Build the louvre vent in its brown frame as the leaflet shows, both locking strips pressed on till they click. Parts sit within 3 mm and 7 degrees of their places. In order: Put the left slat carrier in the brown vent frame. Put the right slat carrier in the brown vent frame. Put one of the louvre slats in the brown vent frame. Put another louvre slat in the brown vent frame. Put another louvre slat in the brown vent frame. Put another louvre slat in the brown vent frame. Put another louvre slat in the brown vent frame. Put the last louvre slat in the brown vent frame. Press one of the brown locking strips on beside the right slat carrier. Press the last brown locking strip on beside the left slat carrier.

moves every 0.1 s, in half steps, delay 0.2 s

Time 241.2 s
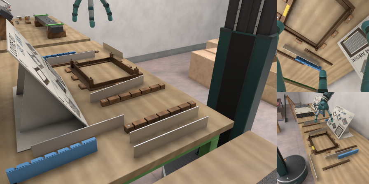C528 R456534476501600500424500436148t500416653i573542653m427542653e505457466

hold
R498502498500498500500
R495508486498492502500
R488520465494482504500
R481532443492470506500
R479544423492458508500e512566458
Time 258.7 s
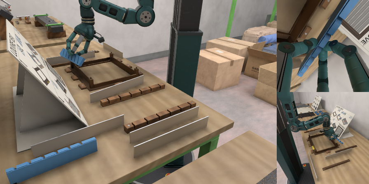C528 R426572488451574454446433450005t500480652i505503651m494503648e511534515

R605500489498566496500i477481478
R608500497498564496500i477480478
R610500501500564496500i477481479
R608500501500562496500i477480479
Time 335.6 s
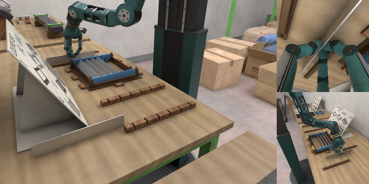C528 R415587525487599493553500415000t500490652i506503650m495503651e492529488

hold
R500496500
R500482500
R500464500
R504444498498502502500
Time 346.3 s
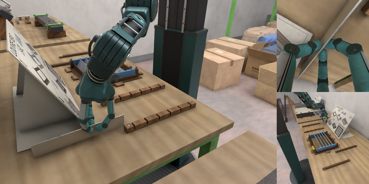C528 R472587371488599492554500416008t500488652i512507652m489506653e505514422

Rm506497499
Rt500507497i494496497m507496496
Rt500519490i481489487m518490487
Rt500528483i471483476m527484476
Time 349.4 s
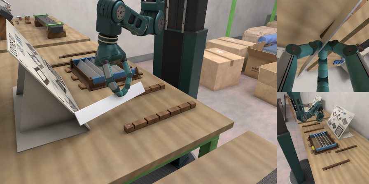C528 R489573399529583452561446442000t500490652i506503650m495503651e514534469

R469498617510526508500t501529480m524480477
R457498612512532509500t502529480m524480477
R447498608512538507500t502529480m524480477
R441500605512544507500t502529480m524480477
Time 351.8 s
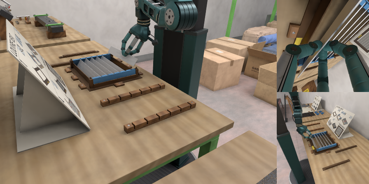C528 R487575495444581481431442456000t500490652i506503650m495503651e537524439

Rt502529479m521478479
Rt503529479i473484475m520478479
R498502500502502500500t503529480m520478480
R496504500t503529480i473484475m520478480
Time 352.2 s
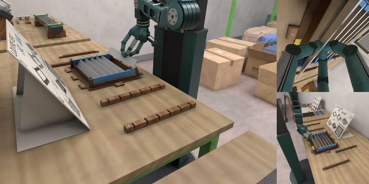C528 R487576494444581481431443456000t500490652i506503650m495503651e540523440

R496508496502502500500t503529480i473484475m520478480
R494510496t503529480i473484475m519478481
R492514494t503529480i473483475m519478481
R490516494t503529480i473483475m519478481
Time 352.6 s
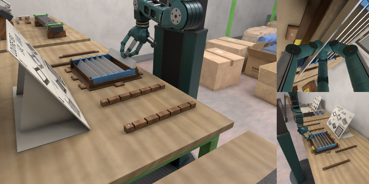C528 R486577494444581483430443456000t500490652i506503650m495503651e542523440

R486520493t500528482i473484476m529483473
R482526491
R486524491
R492514494
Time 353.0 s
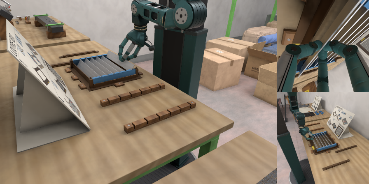C528 R484581492444581483430443456000t500490652i506503650m495503651e546523443

R496506498
hold
hold
Rt500525484i475486479m527484477
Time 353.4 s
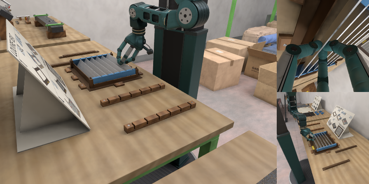C528 R482584491444581483430443456000t500490652i506503650m495503651e549523446

Rt500512494i488493492m513492491
Rt500499500i500500501m500500501
Ri501500500m499501500
Rt500499500i501501500
Rt500499499i501501499m499501499
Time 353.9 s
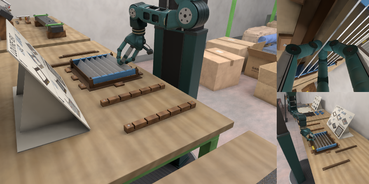C528 R482584491444581483430443456000t500489653i506504651m494503652e549523446

Rt500497499i503502499m497502499
Rt500496499i503502499
Rt500496500i503502500m497502500
Rt500496501i501501500
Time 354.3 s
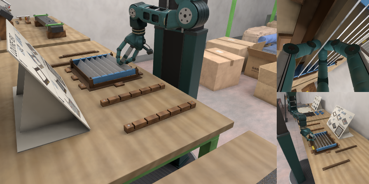C528 R482584491444581483430443456006t500487652i509505650m491505651e549523446

Rt500496501i499500500m499500500
R506490500t500495502
R516476503t500493502i501501501m498501500
R514464507502498500500t500490501i508505502m492505501
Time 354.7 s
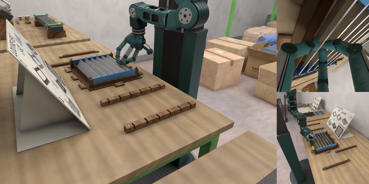C528 R482584491444581483430443456009t500485651i510506650m489506651e549523447

R504458510502496500500t500490500i512507502m488507501
R479468527506482496500t500494500i511507502
R450482548512466493500
R425492565519452489500i504502500m497502500
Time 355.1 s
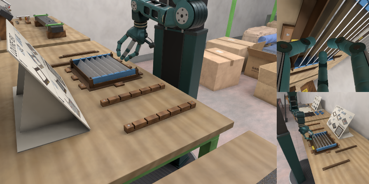C528 R484576493445582483431444454029t500474653i518510652m481511652e546523443

R414498576521446487500
R408498580523442487500
R408498578525440487500
R408498576525440489500
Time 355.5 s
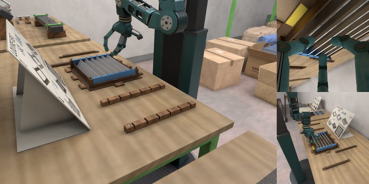C528 R468575507459588477449457425037t500473653i523513652m477513652e535532462

R408498578525440489500
R410498580525442489500
R410498578525442487500
R410500578525442487500
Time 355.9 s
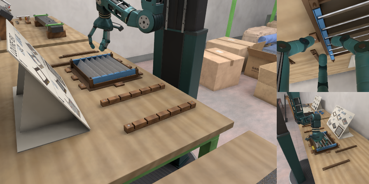C528 R449575523477595479485475404037t500473653i524514652m477513652e514534480

R410500576525440489500
R413500574525442489500
R417500570522446491500
R435514555518458493500
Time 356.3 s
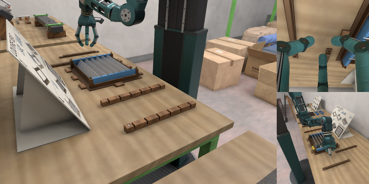C528 R430575539494599489526491404037t500473653i524514652m477513652e495530492

R458534536512472497500
R481546517506486500500
R496546506
R502532500502500502500
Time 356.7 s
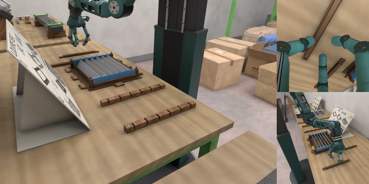C528 R418579550501600499551499414037t500473653i524514652m477513652e483523499

hold
R502504498
hold
hold
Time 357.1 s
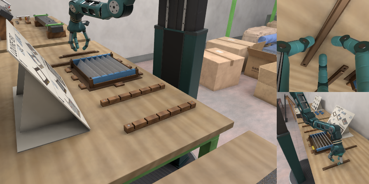C528 R418584550500600500552500415037t500473653i524514652m477513652e482523500

hold
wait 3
R502516500
R502532500
R502538500
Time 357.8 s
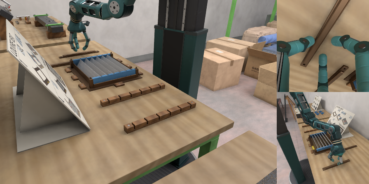C528 R418584550500600500552500415037t500473653i524514652m477513652e483523499

R500534502
R500522502
R500508500
Rt500505500i496498500m504498500
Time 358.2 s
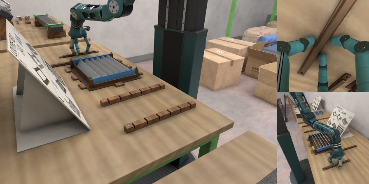C528 R418591550500600500552500415037t500473653i524514652m477513652e482523500

hold
hold
Rt500505500i496498500m504498500
Rt500505500
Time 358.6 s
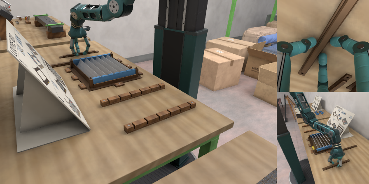C528 R418592551500600501552501415030t500478653i521512652m479512652e482523500

Rt500501500i496498500m504498500
Rt500500499i496498500m504497500
Ri495497500m505497500
Rm505497500
Ri495497500m505497500
Rt500501500i495497500m506497500
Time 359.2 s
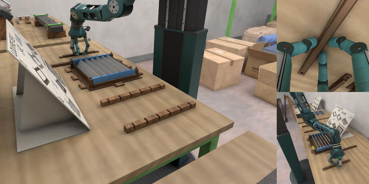C528 R418591550500600500552501415025t500478653i518510653m482510653e482523500

Ri494497499m506497499
Rt500501500i494496499m506496499
Ri494496499m507496499
Ri494497499
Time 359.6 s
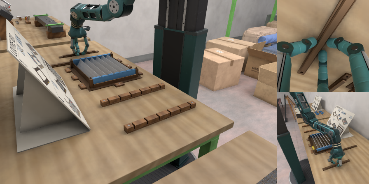C528 R418591550500600500552500415021t500477653i515508653m485509654e482523500

Ri494497499m506496499
Ri494496499m507496499
Ri493496499
Ri493496499m507496499
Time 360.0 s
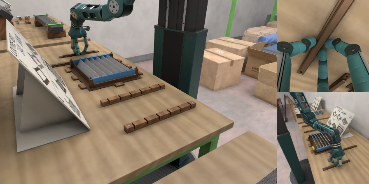C528 R418591550500600500552500415017t500476653i511507654m488507654e482523500

Rt500506498i494496496m507496496
Rt500509497i491495494m509495494
hold
hold
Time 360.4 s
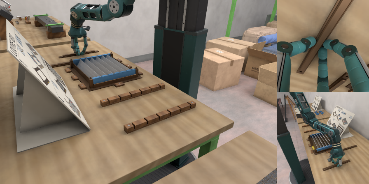C528 R418591550500600500552500415013t500475654i508505654m491505654e482523500

hold
R502492500
R502470500
R500438500
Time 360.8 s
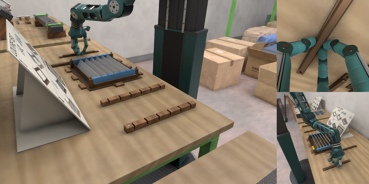C528 R418591550500600500552501415012t500476653i508504653m492505653e482523500

R502418492i494497496m506497496
R517428471
R532452449
R547476426
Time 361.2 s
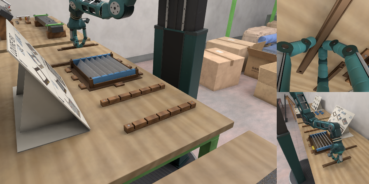C528 R419578549500600500552501414010t500476654i507504652m493504652e484524499

R558492409498498500500t500510496
R567500399i493496496m507496496
R569500397t500511495i492495495m508495495
R567500401500498498500t500512495i491494494m509494495
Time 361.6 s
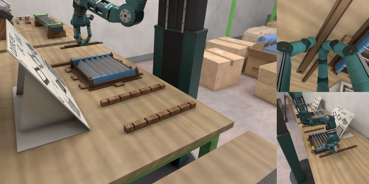C528 R429574533499600500553501415010t500476653i507504652m493504652e494530490

R558502413
R543512436498498498500
R526518461
R511514482
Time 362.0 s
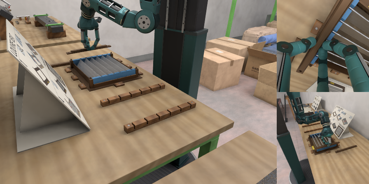C528 R443574514500600501553501416010t500476653i507504652m493504652e511534479

hold
hold
hold
R500508500496500500500
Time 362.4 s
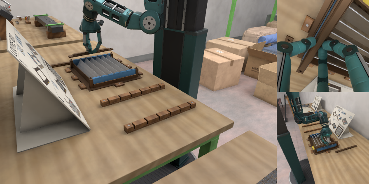C528 R445576511500600500554500416010t500476653i507504652m493504652e516534477

R500514502492500500500
R500516502
R500512500
R500512500
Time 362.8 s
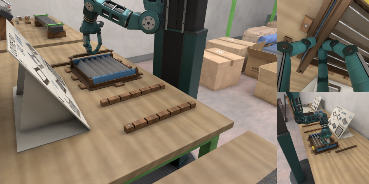C528 R445578511501600496554497416010t500476653i507504652m493504652e515534478

R500510500
hold
R500502500
hold
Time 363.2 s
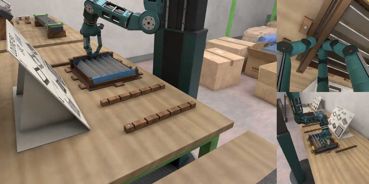C528 R445580511500600496554497416010t500476653i507504652m493504652e516534477

hold
R500510500
R500516500
R500522500i490494494m510494493
R500526500
